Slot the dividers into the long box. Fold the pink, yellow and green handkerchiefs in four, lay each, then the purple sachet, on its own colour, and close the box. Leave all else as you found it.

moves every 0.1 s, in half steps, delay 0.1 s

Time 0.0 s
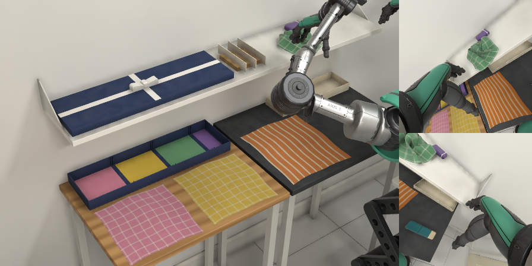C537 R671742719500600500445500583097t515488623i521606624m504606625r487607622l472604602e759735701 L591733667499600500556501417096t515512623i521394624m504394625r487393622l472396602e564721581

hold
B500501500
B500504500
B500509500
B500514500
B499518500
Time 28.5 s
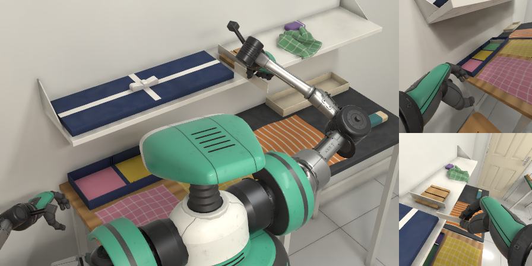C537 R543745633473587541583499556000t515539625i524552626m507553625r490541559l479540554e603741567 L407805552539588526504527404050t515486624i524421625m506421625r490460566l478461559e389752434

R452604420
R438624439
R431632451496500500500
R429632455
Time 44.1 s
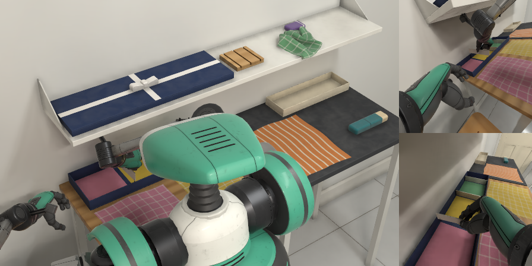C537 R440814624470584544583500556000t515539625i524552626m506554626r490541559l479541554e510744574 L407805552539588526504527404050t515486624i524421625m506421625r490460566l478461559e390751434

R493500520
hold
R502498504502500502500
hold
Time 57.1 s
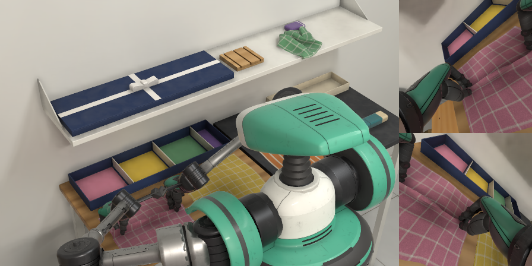C537 R483832592500600500447500585000t515534625i524549625m507548626r490541566l478539559e567746599 L443832567500600501553501415000t515464625i524451625m507450626r490460565l479461559e439757467

Rt502522492i497490496m499490494l501501497 Lr500500497l501500497
Rr500500497 Lr500500497l501499498
Rr500500497l501500498 Ll501499498
Rl500500498 Lr500500497l500500498
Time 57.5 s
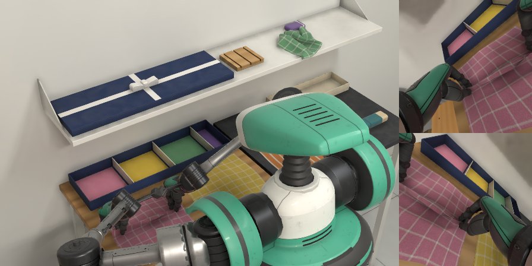C537 R483832592500600500447500585000t516535625i525548625m508548626r491541562l479540556e567746599 L443832567500600501553501415000t515464625i523450626m508451626r490460561l479460555e439757467

Rm497491495r500500497l500500498 Ll500500498
Rt501521493l500500498 Lr500499497l500500498
Rr499500497l500501498 Ll500499498
Rl500501498
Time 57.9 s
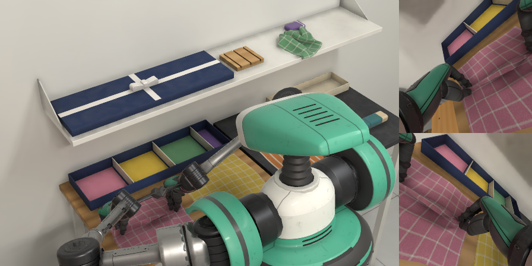C537 R483832592500600500447500585000t516535625i526548625m505546625r490540559l479540553e567746599 L443832567500600501553501415000t515464625i523450626m508451626r490459558l479460552e439757467

Rr500501498l500501498 Lr499499498l500499499
R502500500 L498500496l500499499
R502486500r500501499l500501499 L498486496r500499499
R504460498r499501499l500501499 L500460496r500498499
R506434494 L503434492
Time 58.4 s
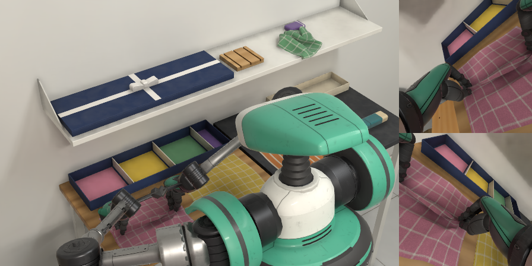C537 R484829592500600500447500585000t516538625i525547625m505546625r490542557l478542551e568744599 L443829567500600500553500415000t515464625i523450626m508451626r490458556l478459551e439756465

R511416487r500501499 L509416485
R516414477500498500500m500492496r500501499 L516414473500498500500
R522416470 L521416465
R525420464498496498500 L525422458498496500500
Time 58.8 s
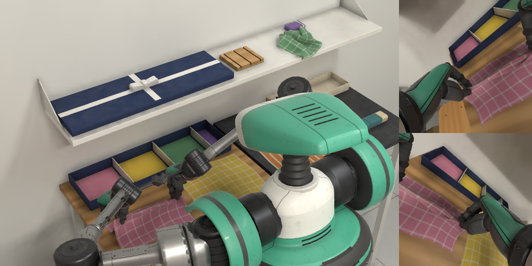C537 R487812588500600500446499584000t517538625i525547625m506546625r490543556l478542551e573734601 L446812562500600501554501416000t515464625i523450626m508451626r490457556l478459551e440751458

R522436470498496498500 L523436464
R515458481 L516458475
R500494502500498500500 L500492496498498498500
R486524521 L487524519
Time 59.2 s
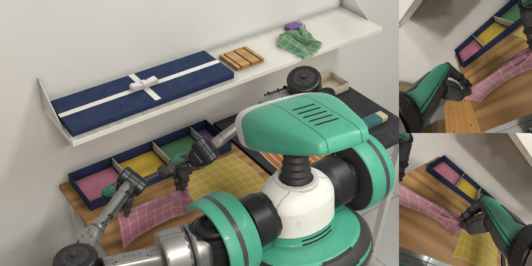C537 R490803583500600500445500583000t517538625i525547625m506546625r490543556l478542551e576729601 L450803557500600500555500417000t515464625i523450626m508451626r490457556l478459551e441748454

R477546536 L477546536
R473554544 L471554544e493510546
R470556548 L471554546
R470554548 L471554546
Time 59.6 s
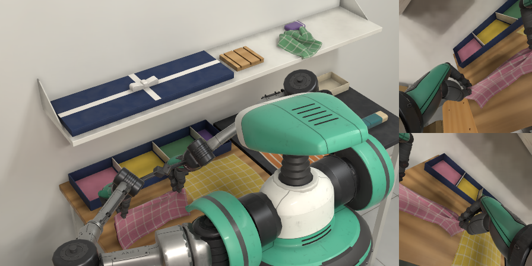C537 R484813592500600500444501583000t517538625i525547625m506546625r490543556l478542551e573735601 L444813565501600499556499417000t515464625i523450626m508451626r490457556l478459551e439751462

R470554548 L471556544
R470554548 L469556546
R471554546 L471554546
R473552544 L473552544
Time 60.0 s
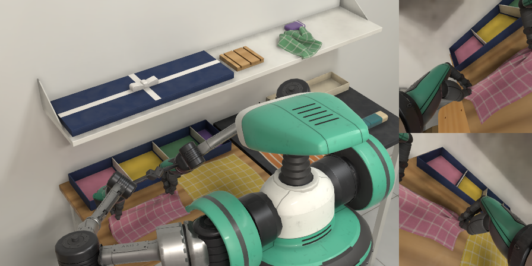C537 R478823601501600499445501583000t517538625i525547625m506546625r490543556l478542551e568742599 L438824574501600499556499417000t515464625i523450626m508451626r490457556l478459551e439755472

R477546538 L475546536
R480540533 L480540529
R486528523t500515495i497495498m499496497r500500501l500499501 L486528521t502482494i499508497m497507496r500500501l500500501
R493518514t499504498i499505500m500507499r500499504 L493518512t501494497i501495501m498497498r500503503l500500503
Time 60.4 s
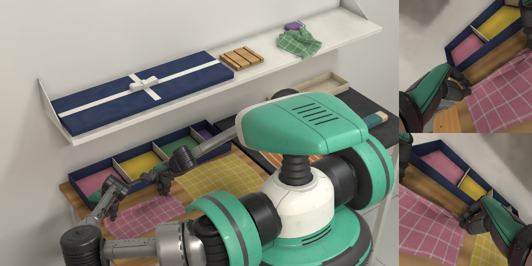C537 R474831607501600499445501583000t517538625i525547625m506546625r490543556l478542551e565748597 L434831581501600499556499417000t515464625i523450626m508450626r490457556l478459551e439759479

R498504506t499493499i499515501m500517500r500498509l501498505 L496506504t500505499i500488500m499487499r500502508l501502507
R500500502t498494501i499511501m501512501r500499506l501498507 L498500500t500504500i500490500m500490500r500502508l500502505
R500486502t499497501i499507500m500506501 L498486502t499502500i500495499m500495500e498488502
R500468500t500495501i499506500m500505500r500500502l500500504 L502468502500502500500t500505500i500493499m500495500l500500502
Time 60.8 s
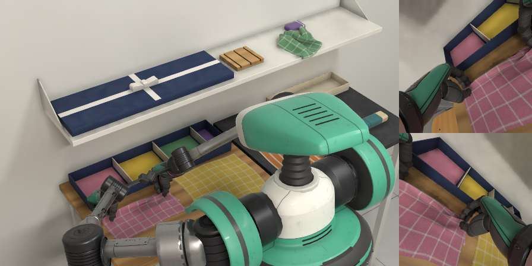C537 R474832608500600500445500583012t515533624i524559626m506560625r490541563l479539557e565748597 L433832581501600500556499417011t515466625i524441626m507440626r490460564l478460557e439758479

R518456505t500491500i500510500m500510500r500499503 L508456503500512500500t500509500i500490500m500491500r500500502
R541456513t500492500m500508500r500500502 L516456499500526500500t500508500i500492500m500492500
R576468526t500498500i500502500m500502500r500500501 L528466502500548500500t500503500i500498500m500497500l501500501
R606484536t500496500i500504500m500504500 L540482505500568500500t500505500i500496500m500495500
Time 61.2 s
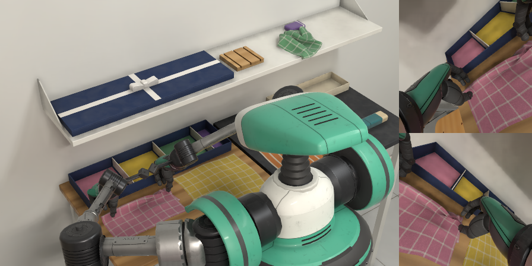C537 R479824610500600500444500583028t515526625i524568626m506568626r490541566l478539559e573742602 L435824581500600499545499411026t515473624i524432625m507433625r490460566l478460559e439755477

R627496543t500491500i500508500m500509500 L548492506502580500500t500510500i500490500m500490500
R635498544t500488500i500511500m500512500 L552496506502584498500t500512500i500488500m500489500
R639500542 L552498504502586498500
R639500544e632484502 L552498504500588498500
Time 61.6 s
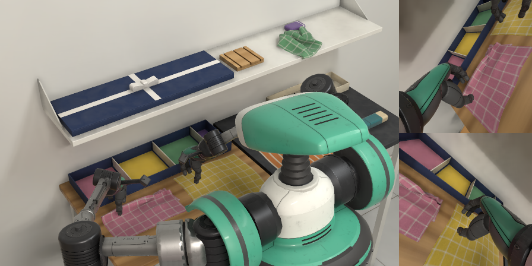C537 R504822619499600500445499583045t515517625i524577626m506577626r490541566l478539559e599738608 L445822583500600499491499400046t515483624i524422625m507423625r490460566l479460559e439755478

R639502544498500498500 L552498504500588498500
R635502544e636512478 L554498506500588498500
R623502539e627522469 L550500506502578498500e512516553
R604500534e605524466 L542500505500566498500e514512551
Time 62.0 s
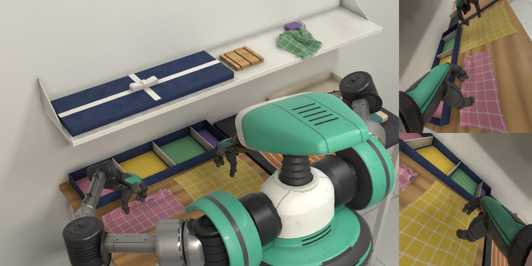C537 R531822628500600500445500583050t515515625i524579626m506580625r490541566l478539559e626739604 L455822584500600499436499424050t515486624i524420625m507421625r490460566l479460559e440759487

R569498521e570518471 L526496502500544498500e511506537
R535500511e537516483 L514500499500524498500e506504523
R512500503 L502500498500510500500
L498502500
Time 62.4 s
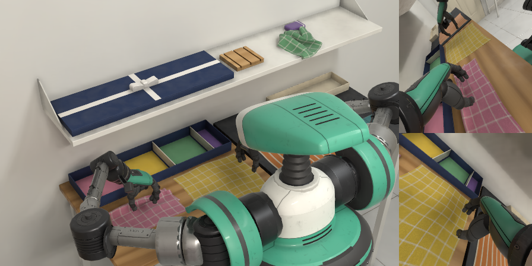C537 R544822632500600500444500583050t515515625i524579626m506580625r490541566l478539559e636742600 L460822584500600500417500444050t515486624i524420625m507421625r490460566l479460559e442759492

hold
hold
hold
hold
R482498493500502502500t500503500i500498500m500499500 L494498500500490498500t500498500i500501500m500501500
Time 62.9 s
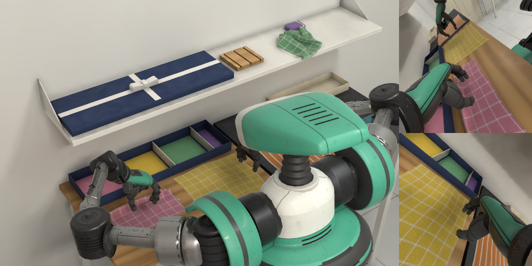C537 R544822632500600500445500583050t515515625i524579626m506580625r490541566l478539559e636742600 L460822584500600499417500445050t515486624i524420625m507421625r490460566l479460559e442759492

R461498485498502504500i500499500 L488498497500478498500t500495500i500505500m500504500
R428496473496500506500t500507499i500497499m500497499 L474496496498458498500
R400494463495500508500t500503500i500497500m500498500 L466496494498442496500t500498500i500501500m500501500
R383494455495500510500t500503500i500498500 L458494493498432496500t500493499i499502500m499503499r500500498
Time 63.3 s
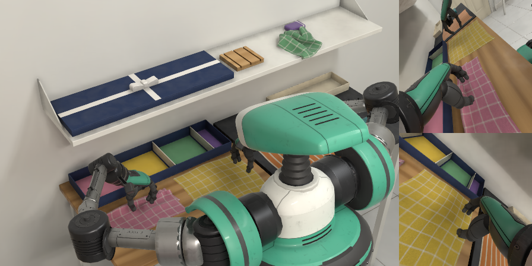C537 R534822628497600498445501583043t515519624i524576625m506578625r490541566l478539559e626742605 L457822584502600499430500429042t515481624i524425625m507425625r490460566l479460559e440758486

R375494453495500510500t501508499i500495500m500496500r500500498l501500499e394500526 L457496491500428496500t500498500i500501500m500502500r500500499
R373494453493500510500t500501500i500499500m500499500r500499500l501500500e388500518 L456494493500426496500t500492499i500505500m500505499r500500498l500500499e489474455
R373492453495500510500t500497500m500498500e389504510 L458494493498426494500t500503500i500501500m500499500r500500501l500500501
R375492451495500512500r500500501 L458492493498426494500
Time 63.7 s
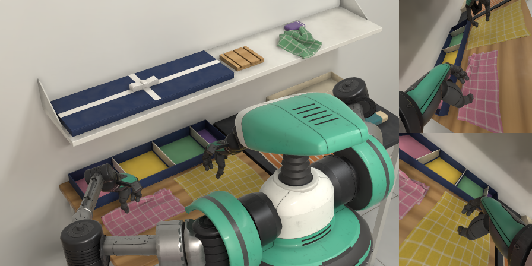C537 R508821619491599493445501584036t516524624i524573625m506575625r490540565l479539559e603743608 L448821582505600500473502404034t515476624i524427625m507428625r490460565l479460559e439754477

R375492451495500512500 L460494493498426494500i500498500
R373492453493500512500t500499500 L460494493498424496500
R377494453493500512500 L460494493498426496500
R391494460495500510500 L462496493498436496500
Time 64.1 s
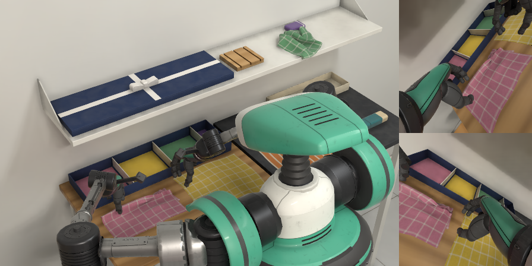C537 R483820608484598489445501584041t515519624i524574625m506574625r490540566l479539559e582747605 L440820581508600503525501403040t515481624i524426625m506425625r490460566l479461560e438752473

R412496467497500508500 L470496494498448496500
R445496480500500506500 L482498497498466498500
R475498492 L492498499500482500500
R494498500
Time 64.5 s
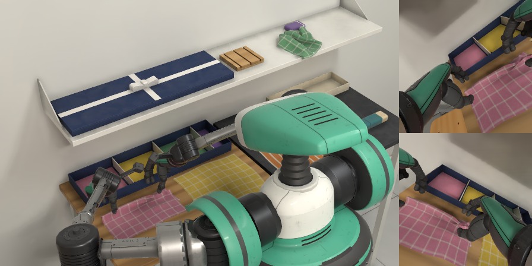C537 R467819602480597487445500584041t515519624i524574625m506574625r490540566l479540559e571749601 L434819580509599506554500416040t515481624i524426625m506425625r490460566l479461560e438753473

hold
hold
hold
hold
hold
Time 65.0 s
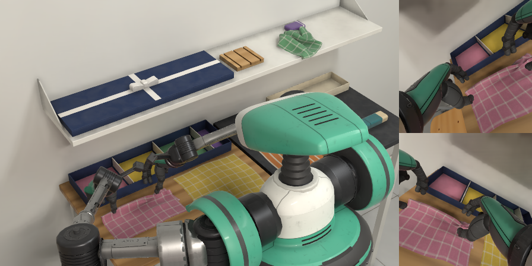C537 R467819602480597487445500584041t515519624i524574625m506574625r490540566l479540559e571749601 L434819580509599506555500417040t515481624i524426625m506425625r490460566l479461560e438753473

hold
R502510506498498500500 L500508502498500500500t500496500i500504500m500504500
R503520510496498498500 L498520504496500500500
R505536514496498496500 L495534508496500498500t500499500i500500501m500499500
R503544514496498494500 L493542510496500498500t500494500i500502500m500501500r500500499l500500499
R503544512496498496500 L493544508496500498500t500499500i500501500r500500499e502508522
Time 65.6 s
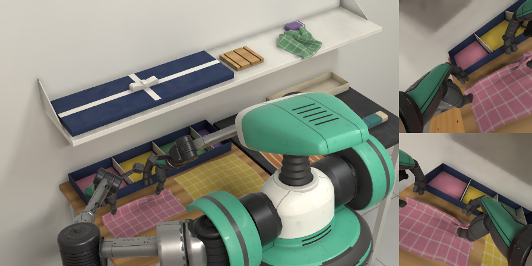C537 R467825604483597484444504583041t515519624i524574625m506574625r490540566l479540559e571752600 L433825581510599503555497417035t515477624i524428626m506427625r490460566l479460560e439755476

R500536506 L498538504t500496500i500504499m500503500
R500528502 L500524502t500502500i500501500r500500501
R500518500500500500500 L500518500r500500501l500500501
L498508500i500499500
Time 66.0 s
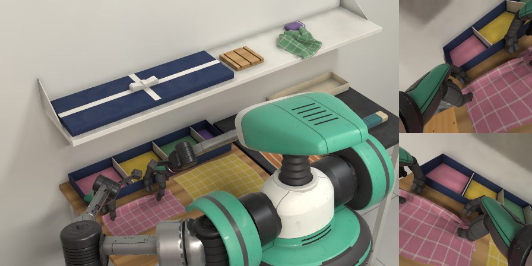C537 R467831605484597483443505582041t515519624i524574625m506574625r490540566l479539559e570755599 L433831582511599502555496417031t515476624i524430625m506430625r490460566l478461559e439756479

hold
hold
Rt500503500i500497500m500497500 Lt500498500i500502500m500502500
Rt500505500i500495500m500495500 Lt500496500i500504500m500504500
Rt500505500i500495500m500495500 Li500504500
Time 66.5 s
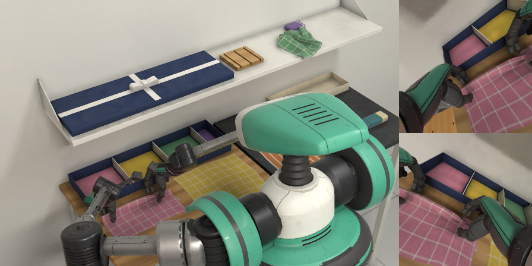C537 R467832605484597483443505582038t515520624i524573626m506573625r490540566l479540559e570756599 L433832582511599503555496417030t515476624i524431625m506431625r490460566l478461560e439756479

Rt500505500i500495500m500495500 Lt500496500i500504500m500504500
R500500498t500504500i500495500m500495500 Lt500497500i500504500m500504500
Rt500504500i500494500m500495500 Lt500497500i500504500m500504500
Rt500504500i500494500m500495500 Lt500497500i500504500m500504500
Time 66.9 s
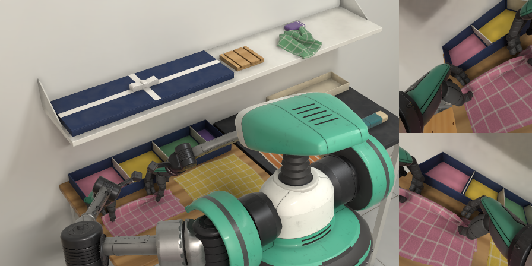C537 R467832605484597483443505582025t515526624i524566626m506566625r490540566l479540559e570756599 L433832582511599503555496417021t515471624i524436625m506436625r490460566l478461560e439756479

Rt500505500i500494500m500495500 Lt500497500i500504500m500504500
Rt500505500i500494500m500495500 Lt500497500i500505500m500504500
Rt500505500i500494500m500495500 Lt500497500i500505500m500504500
Rt500505500i500494500m500495500 Lt500496500i500505500m500504500
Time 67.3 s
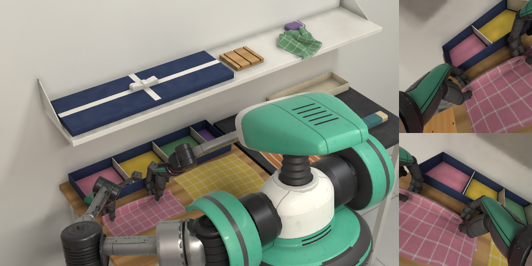C537 R467832605484597483443505582013t515532625i524559626m506560625r490540566l479539559e570756599 L433832582511599503555496417012t515468624i524441625m506441625r490460566l478461560e439756479

Rt499505500i500494500m500495500 Li500505500m500504500
Rt499505500i500494500m500495500 Lt500496500i500505500m500504500
Rt500505500i500493499m500495500 Lt500496500i500505500m500504500
Rt500505500i500494498m500495500 Lt499496500i500505499m500504500
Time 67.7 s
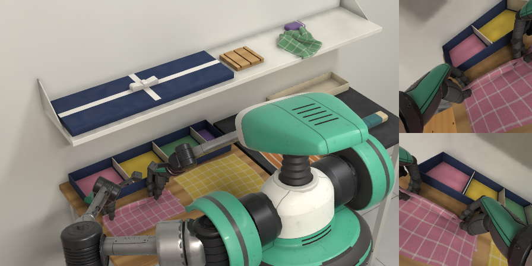C537 R467832605484597483443505582001t515537625i524551626m506554626r490540566l479540559e570756599 L433832582511599503555496417002t516463624i524448626m506446625r490460566l478461560e439756479

Rt500507500m500494500 Lt499496500i500506499m500504500
Rt500508499m500494499 Lt500495500m500505500
Rt501509497i498497499m500497498 Lt500494500m500505500
Rt502516494i497494498m499493496r500500498l500500498 Lt500493498i498503499m500503499
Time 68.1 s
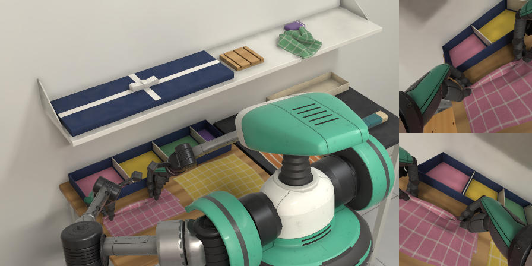C537 R467832605484597483443505582000t514537626i525549625m507551627r490540566l479540559e570756599 L433831582511599503555496417000t515464626i525450626m506449626r490460566l478461560e439756479

Rt502522491i496491496m498490494r500500497 Lt501485495i497507497m499506496r500500498l501500498
Rt502523491i497490496l500500497 Lt502478492i496510496m499510495r500500497
Rr500500497 Lt502478492i496511496m499510495l501500497
Rt503522492r500500497l501501498 Lr500500497
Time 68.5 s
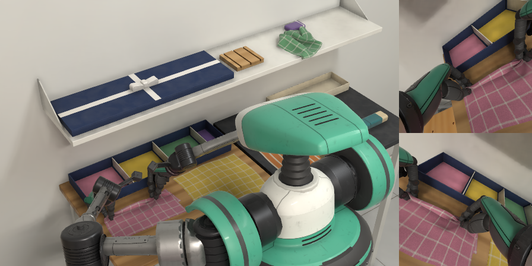C537 R467832605484597483443505582000t514539625i524547625m505551626r490540563l479540557e570756599 L433832582511599503555496417000t515462625i524451625m507450626r490460564l479460558e439756479

Rl501501498 Lr500500497l501500498
Ri497493497r500500497l500501498 Lr500500497l500500498
Rl500500498 Lr500500497l500500498
Rr500501497l500500498 Lr500500497l500500498
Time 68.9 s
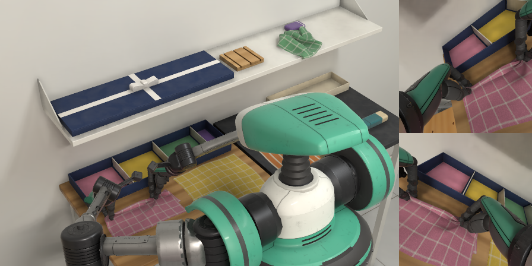C537 R467832605484597483443505582000t514539625i524546624m505551626r490540559l479541554e570756599 L433832582511599503555496417000t515462625i524451625m507451626r490460561l479460555e439756479

Rl500501498 Ll500499498
R502498500l500501498 L500496498r500499497l500499498
R502492498r500501499 L502488498l500499498
R504478496 L502476494l500499498
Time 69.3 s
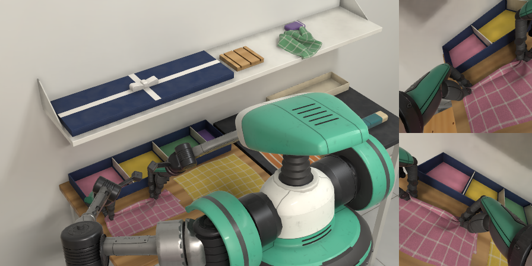C537 R467831605484597483443505582000t515540625i524545624m505551626r490541557l478542552e570755600 L433831581511599503555496417000t515462625i524451625m507451626r490460557l479459552e439756478

R507462490502502500500r499501499 L505460490r499499499
R511446483r499501499 L509446483l500499499
R518436473 L516436475r499498499
R523430466500500498500r500501499e521454512 L523432466498502498500
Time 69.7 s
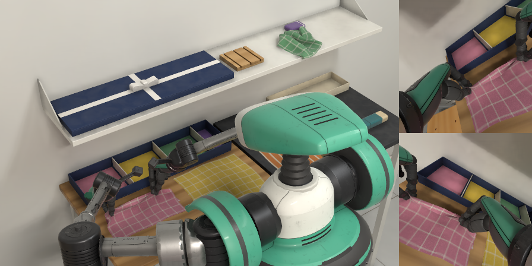C537 R469823603483597484444504583000t515542625i524545624m505552626r490542556l478542551e573750602 L434823579511599503556496417000t515462625i524451625m507451626r490459557l478458551e438753473

R527430458498498496500e521452510 L527428460496502498500
R532434452496498496500 L530432452494502498500
R534440448 L532440448494500498500
R534450446496500498500 L534450446
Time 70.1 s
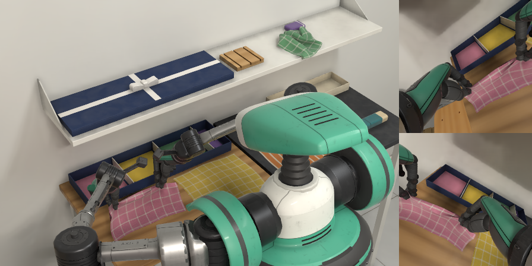C537 R476808592485597483443506582000t515542625i524546624m505552626r490543556l478542551e577741604 L441808569512599500555494417000t515462625i524451625m507451626r490458556l478458551e439748464

R536460445494500496500 L536460445496500498500
R536470445494498496500 L536468445496502496500
R534474448 L534476446494502496500
R529484456496498498500 L527484456
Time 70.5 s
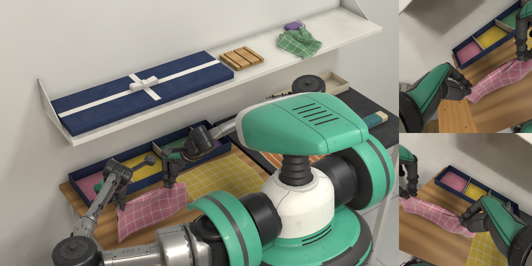C537 R482802583486597480443508582000t515542625i524546624m505552626r490543556l478542551e581737604 L448802559513599499555492417000t515462625i524451625m507451626r490458556l478458551e440747454

R520490467 L520490467
R511498481498500498500 L511496481
R507500490 L507500490
R502502496 L502502496
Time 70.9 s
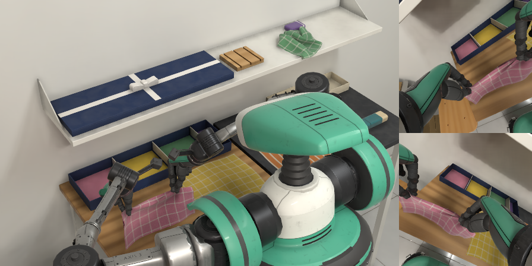C537 R486800577487597479443510582000t515542625i524546624m505552626r490543556l478542551e582737605 L452800554514599498554490417000t515462625i524451625m507451626r490458556l478458551e442746450

hold
hold
hold
hold
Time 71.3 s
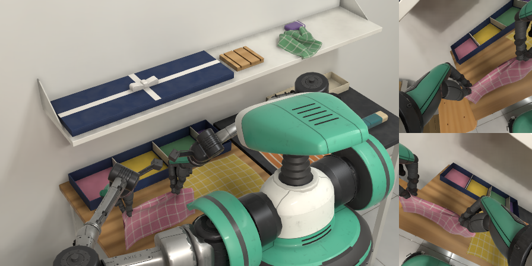C537 R486800577487597479443510581000t515542625i524546624m505552626r490543556l478542551e582737605 L452800553514599497554490417000t515462625i524451625m507451626r490458556l478458551e442746450

hold
hold
hold
hold
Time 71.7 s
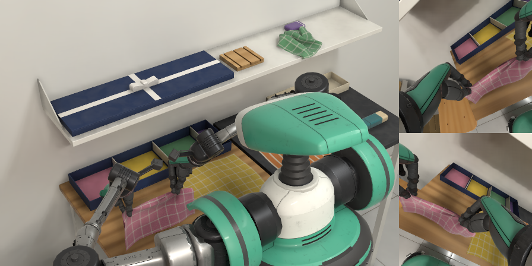C537 R486800576487597479443510581000t515542625i524546624m505552626r490543556l478542551e582737605 L452800553514599497554490417000t515462625i524451625m507451626r490458556l478458551e442746450

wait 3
R500508502 L498508500
R498518504502500502500 L496520504
R493534512 L491536511502500500500
R488546521504500502500 L486548521504500502500
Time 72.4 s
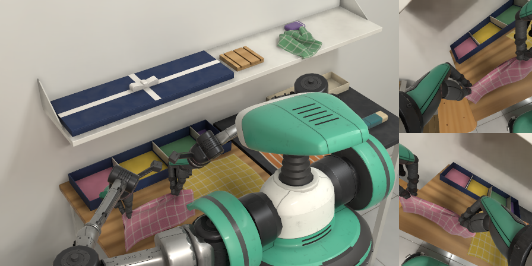C537 R485804577486597480443509582000t515542625i524546624m505552626r490543556l478542551e581738605 L451804554514599498554490417000t515462625i524451625m507451626r490458556l478458551e441747451

R482554533506502502500 L480554533506498502500e492506527
R475552542506502504500 L473554540506498502500
R470552548506502504500 L471550546506500504500
R468548552506502504500 L470550548506500504500
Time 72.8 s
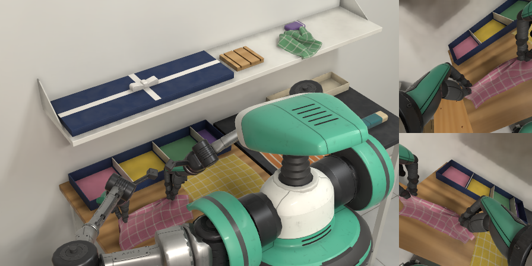C537 R480814585484597483443505582000t515542625i524546624m505552626r490543556l478542551e579744604 L446815562512599501555494417000t515462625i524451625m507451626r490458556l478458551e440749458

R468548552506502502500 L468546552506498504500
R468544552506502504500 L466544552506498504500
R468540552 L466542552506500502500
R468538550504500502500 L468538550506500502500
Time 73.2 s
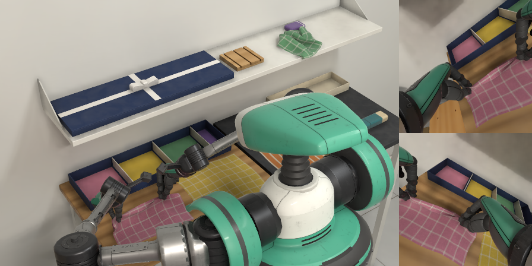C537 R474824596482597486444502583000t515542625i524546624m505552626r490543556l478542551e575750602 L439824572510599504555498417000t515462625i524451625m507451626r490458556l478458551e438753468

R468532550504500502500 L470534548
R471528544 L471528544
R477520538 L475520538
R482514529t502518493m501490495 L482514529
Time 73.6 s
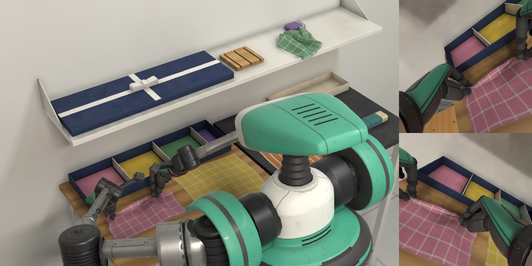C537 R468830605482597487444500583000t515542625i524546624m505552626r490543556l478542551e570754600 L433830581510599505555499417000t515462625i524451625m507451626r490458556l478458551e439756477

R489508517t502511495i499499499m501496496r500499502l500499501 L489508517t501485495i499504498m499503497r500500502l500501501
R495500508t501497498i501509501m501506498r500498506l501498503 Lt500499498i501491502m500492499r500502506l501501503
R500492502t500488499i501517501m500512499l501498507 L498492502t500508499i501484501m500485499l501502507
R502482500t500497501i501508501m500501500 L500482500t500498499i500493501m500498500r500501507l501502506
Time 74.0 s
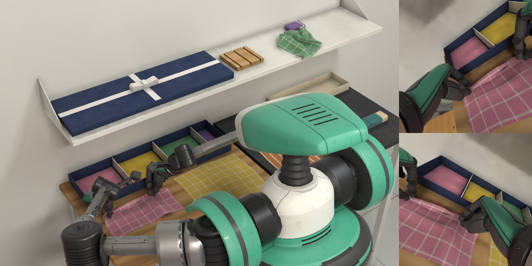C537 R466830607482597487444500583008t516536623i525557625m506560625r490541561l479539556e569755599 L431830584509599505555499417008t515465624i524443627m507441625r490459562l479460556e439757479

R506466502t499494501i499507500m500503501r500500502 L502464502500502500500t500502500i499495498m500497501e497478492
R516452505t500496501i499504500m500503501r500500502l500500502e517466511 L506452500500508502500t500501500i499498498m500499500r500501503l500501502
R543456513502500496500t500489500i499510500m500510500r500500502 L516454501502526502500t500509500i500492499m500491500r500500502l500500502
R575468522502500494500t500486500i500514500m500514500r500500502l500500501 L528468500502544502500t500514500i500487500m500487500
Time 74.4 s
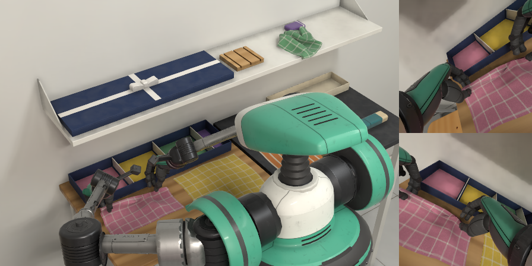C537 R470823608482598488444500583018t515531625i524563625m506563626r490541564l479539559e573749602 L433823584509600505549500413013t515467624i523439625m507439625r490460565l478461559e438752478

R608486532505500492500t500483500i500516500m500516500r500500502 L540484503502562504500t500517500i500484500m500484500
R629494540505500490500i500512500 L546492505502574506500t500515500i500486500m500486500
R641500544505500488500 L548498504502580506500t500509500
R641502544505500488500 L550498504502582504500
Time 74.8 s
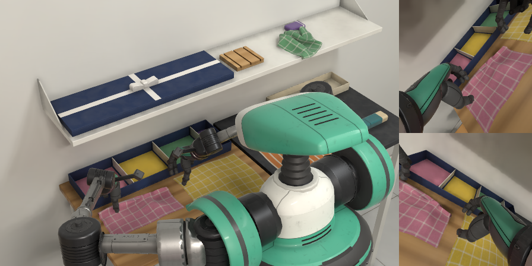C537 R494821616487599492445500583049t515515625i524579625m506579626r490541565l479539559e594744608 L441821584506600501503501400048t515484624i524422625m507422625r490460566l478461560e438752478

R641502542505500488500 L550498504502582504500
R639502542505500488500 L550500504502582504500
R639502542507500488500e618486481 L550500502502582504500
R637502542507500488500e612488472 L550500502502580504500
